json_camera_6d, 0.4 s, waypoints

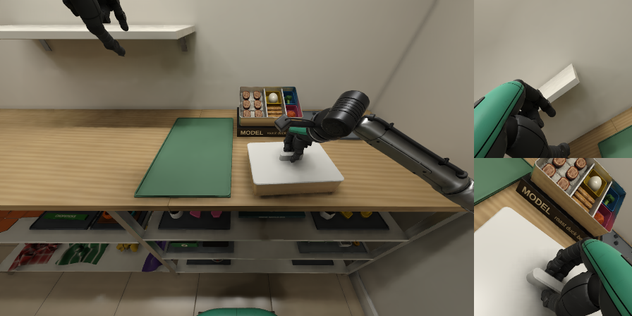R 167 -6 490, -1 73 69, -6 -68 73, 13, tips 15 34 123, 24 62 125, 5 62 125, -10 43 56, -22 42 51. L -220 -232 302, -1 20 98, 1 98 -20, 26, tips 15 -19 125, 15 -75 125, 7 -43 74, -10 -41 66, -21 -39 60. Base. Head 0 34. Camera 399, 0 -74 -67
{"right": {"position": [0.167, -0.006, 0.490], "rotation": [-0.998, 0.033, -0.047, -0.057, -0.685, 0.726], "gripper": 0.013, "thumb": [0.015, 0.034, 0.123], "index": [0.024, 0.062, 0.125], "middle": [0.005, 0.062, 0.125], "ring": [-0.010, 0.043, 0.056], "little": [-0.022, 0.042, 0.051]}, "left": {"position": [-0.220, -0.232, 0.302], "rotation": [1.000, -0.003, 0.015, 0.006, 0.980, -0.197], "gripper": 0.026, "thumb": [0.015, -0.019, 0.125], "index": [0.015, -0.075, 0.125], "middle": [0.007, -0.043, 0.074], "ring": [-0.010, -0.041, 0.066], "little": [-0.021, -0.039, 0.060]}, "base": [0.000, 0.000, 0.000], "head": [-0.006, 0.591]}

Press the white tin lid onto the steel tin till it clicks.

{"right": {"position": [0.169, 0.000, 0.496], "rotation": [-0.998, 0.029, -0.051, -0.057, -0.684, 0.727], "gripper": 0.036, "thumb": [0.015, 0.020, 0.124], "index": [0.024, 0.073, 0.125], "middle": [0.006, 0.074, 0.125], "ring": [-0.010, 0.041, 0.060], "little": [-0.021, 0.039, 0.055]}, "left": {"position": [-0.220, -0.232, 0.304], "rotation": [1.000, -0.003, 0.016, 0.006, 0.980, -0.199], "gripper": 0.026, "thumb": [0.015, -0.018, 0.125], "index": [0.015, -0.074, 0.125], "middle": [0.007, -0.043, 0.074], "ring": [-0.010, -0.041, 0.065], "little": [-0.021, -0.039, 0.060]}, "base": [0.000, 0.000, 0.000], "head": [0.008, 0.577]}
